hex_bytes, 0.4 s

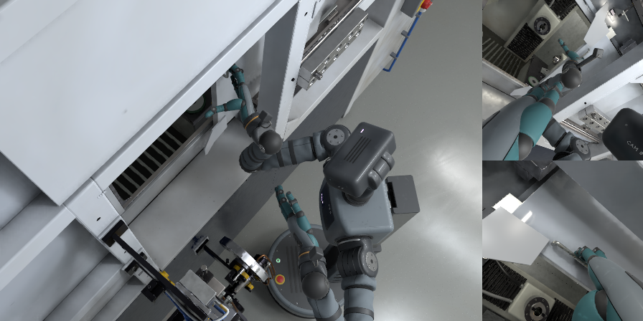R -54 1200 704, -96 -1 29, 29 1 96, 96, tips 15 -36 106, 21 137 101, 4 137 104, -13 137 100, -30 124 85. L 216 1221 391, 56 15 82, 83 -20 -53, 30, tips 55 -104 74, 26 -143 97, 5 -153 102, -17 -145 98, -40 -123 85. Camera 2664, 2 93 38, 100 -2 0

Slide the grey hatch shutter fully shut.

7F73D9940A0C8027FF0058008008008027B182F8037B28228037C08248008008007F77FA7D680E806800B07800800800800800800800800800800800800800800800
